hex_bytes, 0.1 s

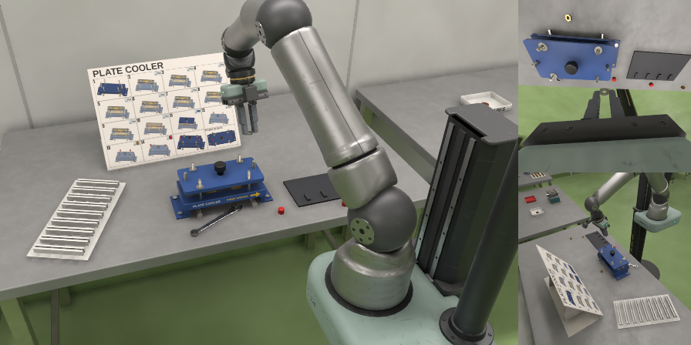R -14 647 1126, 15 94 -29, 88 0 47, 17. Camera 856, 1 57 82, 100 -2 0

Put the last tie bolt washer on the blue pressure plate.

7B87A68F37DA7F87B7FFF
